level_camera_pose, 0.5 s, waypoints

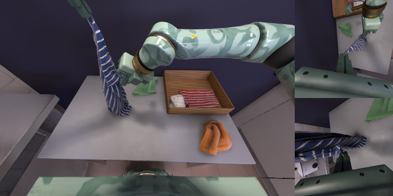R -93 266 287, -61 76 23, 79 59 15, 2. L -158 59 325, 13 90 42, -29 44 -85, 1. Base. Head 0 52. Camera 1337, 0 79 62, 100 0 0
R477567322439576523579559515002 L460515331513590542471544415001 B500500500 E500500

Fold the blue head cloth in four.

R476567322437575523578558524015 L461515332512590542469544416000 E501500
